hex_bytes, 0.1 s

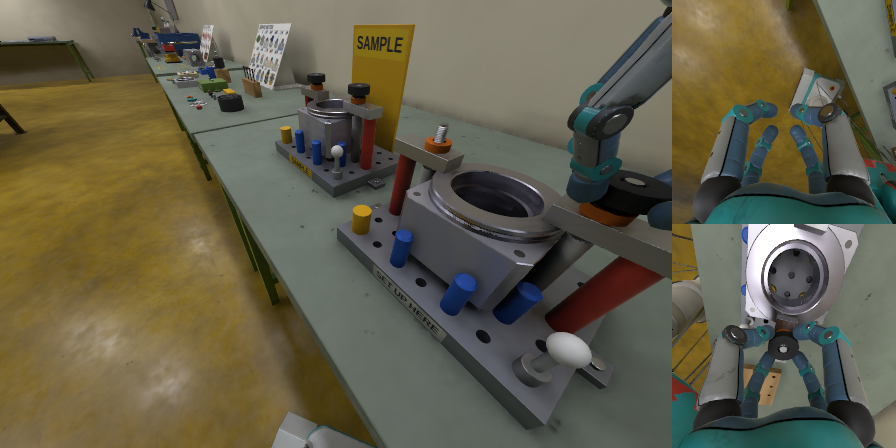R 172 68 114, 0 100 0, 100 0 4, 33, tips 0 -23 123, 22 0 123, 0 23 123, -24 0 124. L -349 -78 278, 0 100 1, 72 0 70, 24, tips 0 19 123, 19 0 123, 0 -19 123, -19 0 124. Base. Camera 1032, 0 66 75, 100 0 0

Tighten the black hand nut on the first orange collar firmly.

801807782800800800A278007D180482F8008048008298047D18007FF800800800800800800CDC800800800800800800800800800800800800800800800
